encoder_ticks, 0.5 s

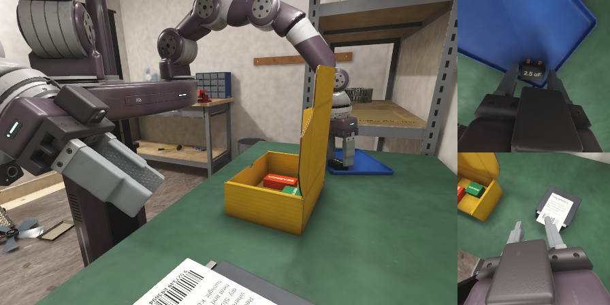R joints 51 32 21 123 -76 -49 -5, 396 -347 1016, 71 28 -65, 46 -88 12, 44. L joints 4 55 29 56 -1 33 40, 580 224 893, 12 2 -99, 68 -73 7, 61. Torso joints 805. Base. Camera 582 -517 1126, -42 86 -29, 90 43 -2
2634,2414,2290,3453,1188,1490,1986,44,2090,2676,2375,2687,2034,2422,2507,61,805,0,0,2048

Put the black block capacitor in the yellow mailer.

2634,2414,2290,3453,1188,1490,1986,44,2089,2678,2373,2685,2033,2425,2508,48,805,0,0,2048
